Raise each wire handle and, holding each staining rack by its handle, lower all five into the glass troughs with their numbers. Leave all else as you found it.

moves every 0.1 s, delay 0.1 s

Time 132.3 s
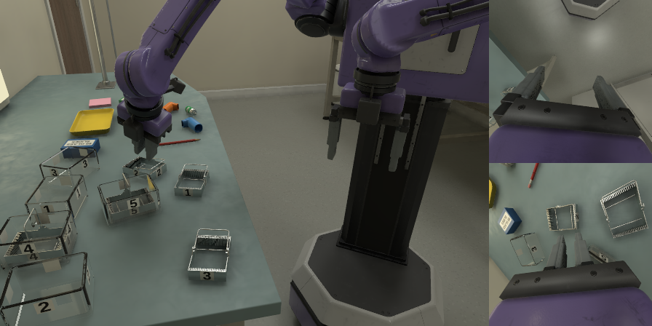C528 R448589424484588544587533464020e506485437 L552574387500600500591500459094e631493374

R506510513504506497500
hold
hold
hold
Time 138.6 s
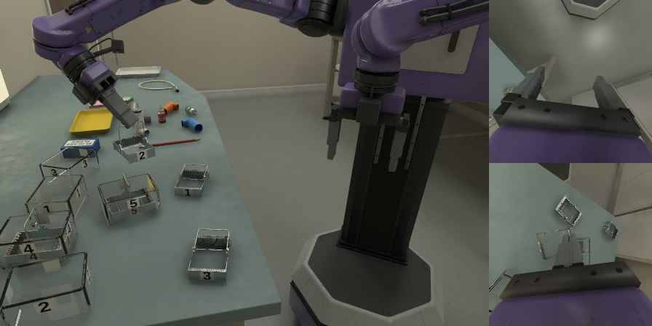C528 R441570419562577482548445432001e478502467 L552574387500600500591500459094e631493374

R495487459498526500500
R495489458498526500500
R495490458499526500500
R495491458499526500500
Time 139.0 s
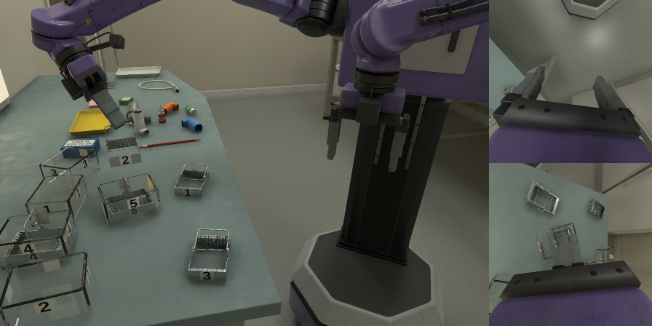C528 R439566406554576464527444422001e479498466 L552574387500600500591500459094e631493374

R495492457499527500500
R495494457498527501500
R494495457498527501500
R494496458498526501500
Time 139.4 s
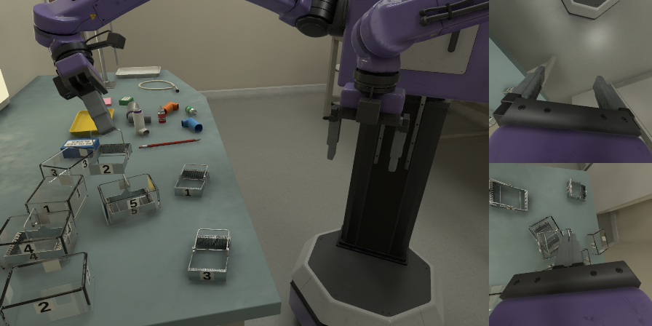C528 R438564392541576449503443418001e481494464 L552574387500600500591500459094e631493374

R494497457499526501500
R495498457499526501500
R495499457499527501500
R495500458499527501500
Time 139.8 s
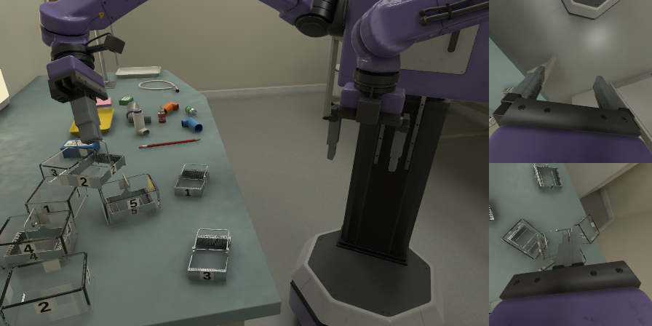C528 R436563379525575439480442421001e485490459 L552574387500600500591500459094e631493374

R495501458499526501500
R494503458499526502500
R495504457499526502500
R495505457499526502500
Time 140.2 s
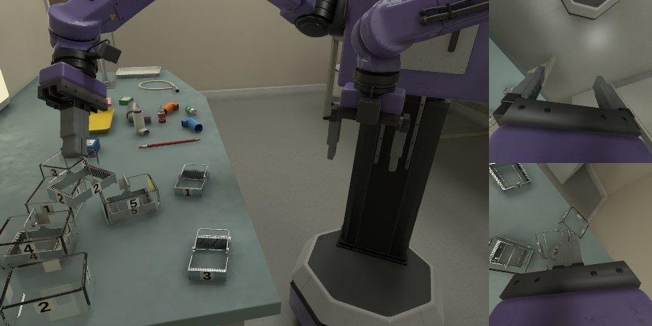C528 R434563365506575434459441430001e490489451 L552574387500600500591500459094e631493374

R495506458499527501500
R495508458499527501500
R494510459499527502500
R495512459499526502500
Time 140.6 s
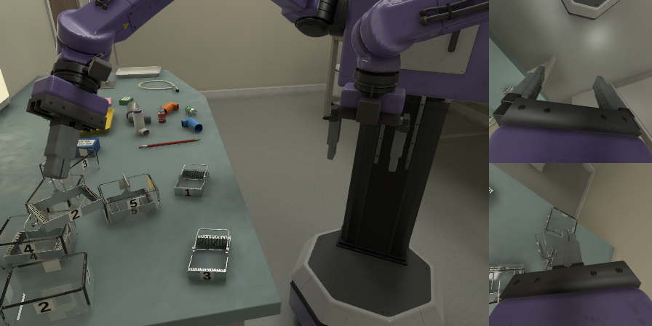C528 R433565354488574434443441443001e495490443 L552574387500600500591500459094e631493374

R495514460499526502500
R497515465499523502500
R499516470500520502500
R500515479500515502500
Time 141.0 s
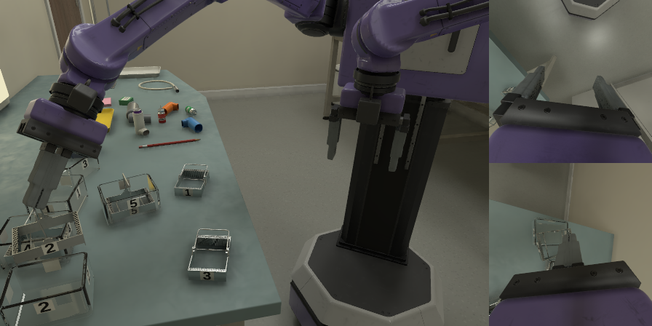C528 R430569340468574441430439463001e505502428 L552575387500600500591500459094e631493374

R501513486500511501500
R501509493500507501500
hold
hold
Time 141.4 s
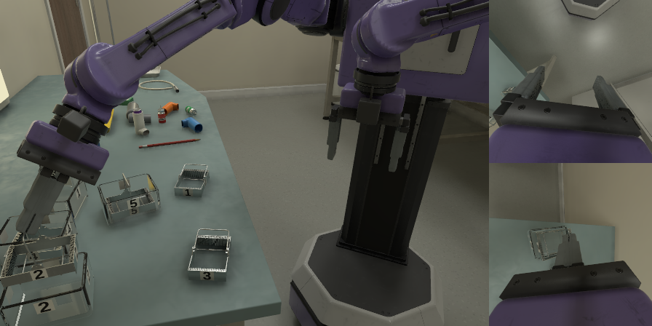C528 R431573336460574445426439472001e508509424 L552575387500600500591500459094e631493374

hold
hold
hold
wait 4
R500504502497500501500
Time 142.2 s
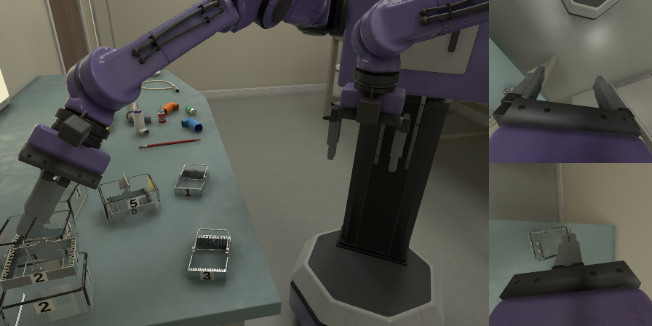C528 R431574336459573446426439472001e509509424 L552574387500600500591500459094e631493374

R501509503495500501500
R501517503495500502500
R501524502
R500530502
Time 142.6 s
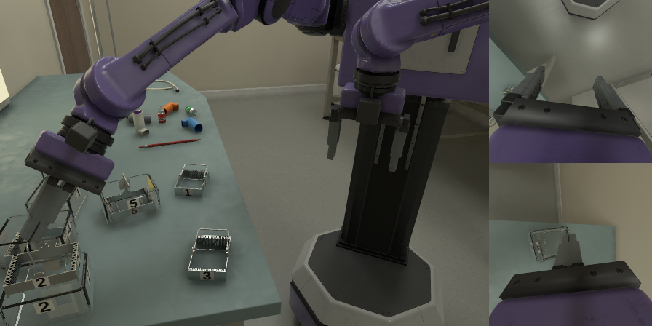C528 R431578336458570442427436475001e508508424 L552574387500600500591500459094e631493374

R500531501499500500500
R500527500
R500522500
R500516501
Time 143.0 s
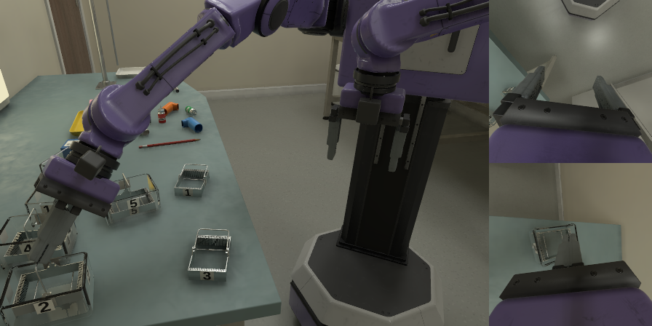C528 R431586337458570442427436475001e507513424 L552575387500600500591500459094e631493374

R500511500
hold
hold
hold
